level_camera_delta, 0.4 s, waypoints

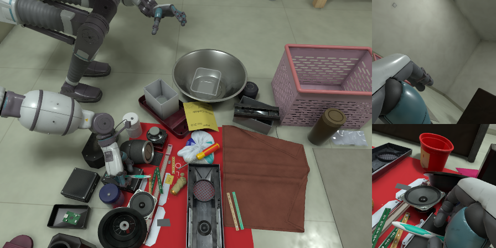R -228 927 389, 35 93 -6, -3 -5 -100, 9, tips 24 37 133, 26 79 135, 8 54 93. L -85 644 1015, 7 16 -98, -92 40 0, 119, tips 21 13 152, 30 -130 154, 6 -130 154. Camera 992, 0 82 57, 100 0 0

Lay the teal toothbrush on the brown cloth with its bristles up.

R500517500500500500501t500500500i500500500m500500500 L500500500
